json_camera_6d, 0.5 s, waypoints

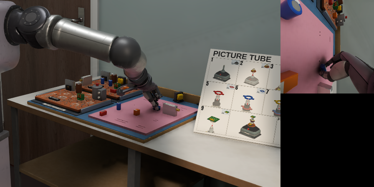R 63 49 1659, 46 87 17, 16 -27 95, 5, tips 13 26 104, 13 51 105, 5 37 62, -8 34 55. Base. Camera 550, 3 -96 -28
{"arm": {"position": [0.063, 0.049, 1.659], "rotation": [-0.873, 0.411, 0.263, 0.158, -0.272, 0.949], "gripper": 0.005, "thumb": [0.013, 0.026, 0.104], "index": [0.013, 0.051, 0.105], "middle": [0.005, 0.037, 0.062], "ring": [-0.008, 0.034, 0.055]}, "base": [0.000, 0.000, 0.000]}

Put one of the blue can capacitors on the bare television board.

{"arm": {"position": [0.062, 0.040, 1.658], "rotation": [-0.868, 0.402, 0.292, 0.192, -0.269, 0.944], "gripper": 0.000, "thumb": [0.014, 0.035, 0.102], "index": [0.014, 0.043, 0.103], "middle": [0.006, 0.037, 0.056], "ring": [-0.008, 0.034, 0.051]}, "base": [0.000, 0.000, 0.000]}
